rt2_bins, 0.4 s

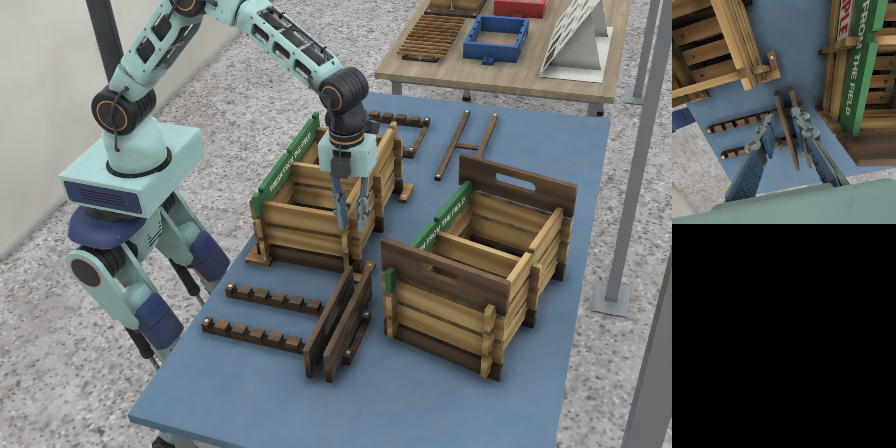R 585 -97 1020, 0 -1 -100, 100 2 0, 26. Base. Camera 1044 -1219 1944, -32 72 -61, 93 35 -7

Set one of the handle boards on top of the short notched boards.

0 140 59 96 128 128 128 206 128 128 128
